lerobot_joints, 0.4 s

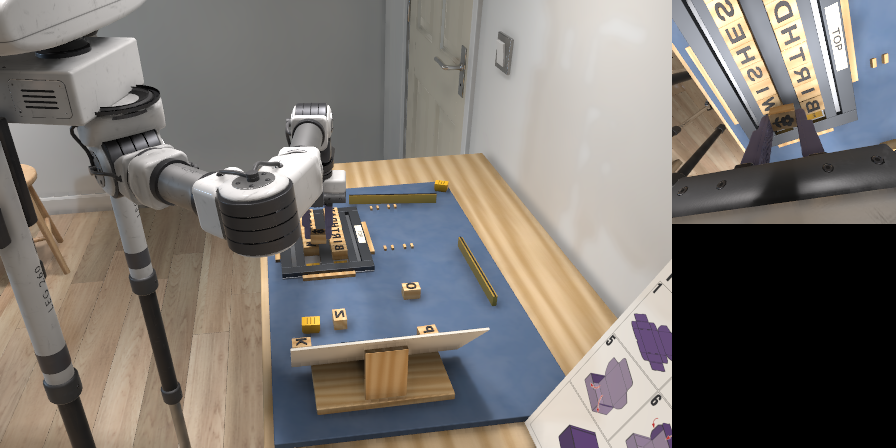R joints 42 96 -88 140 -85 87 -1, 517 146 74, 1 0 -100, 99 15 1, 29. Torso joints 655. Base. Camera 744 -839 677, -16 85 -50, 98 18 -3
{"j1.pos": 42.4, "j2.pos": 96.1, "j3.pos": -87.9, "j4.pos": 139.9, "j5.pos": -84.8, "j6.pos": 86.6, "j7.pos": -1.2, "grip.pos": 26, "t1.pos": 655.5, "forward.pos": 0.0, "left.pos": 0.0, "turn_left.pos": 0.0}

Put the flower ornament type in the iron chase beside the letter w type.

{"j1.pos": 45.8, "j2.pos": 94.7, "j3.pos": -90.8, "j4.pos": 142.6, "j5.pos": -87.6, "j6.pos": 85.9, "j7.pos": -10.4, "grip.pos": 21, "t1.pos": 655.5, "forward.pos": -0.1, "left.pos": -0.1, "turn_left.pos": 0.0}
